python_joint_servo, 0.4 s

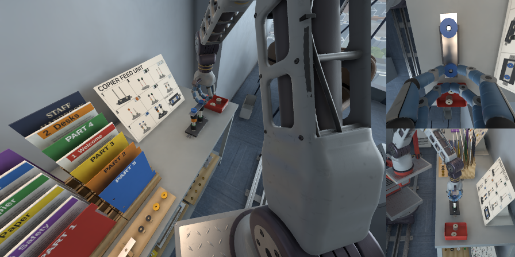R joints -3 33 97 0 49 -46, 880 34 152, 1 0 -100, 66 75 1, 20, tips 18 -17 146, 18 19 146, -18 4 142, -18 -7 142. Torso joints 363. Head -9 47. Camera 307 177 574, 67 -11 -73, -16 -99 0
arm.servo_j([-0.057, 0.584, 1.688, 0.002, 0.861, -0.800])
arm.gripper.move(0.020)
arm.move_thumb(0.018, -0.017, 0.146)
arm.move_index(0.018, 0.019, 0.146)
arm.move_middle(-0.018, 0.004, 0.142)
arm.move_ring(-0.018, -0.007, 0.142)
torso.move(0.363)
head.move(-0.162, 0.825)

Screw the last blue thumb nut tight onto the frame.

arm.servo_j([-0.049, 0.555, 1.742, -0.002, 0.835, 0.161])
arm.gripper.move(0.005)
arm.move_thumb(0.018, -0.005, 0.142)
arm.move_index(0.018, 0.002, 0.140)
arm.move_middle(-0.018, 0.002, 0.141)
arm.move_ring(-0.018, -0.003, 0.141)
head.move(-0.164, 0.824)
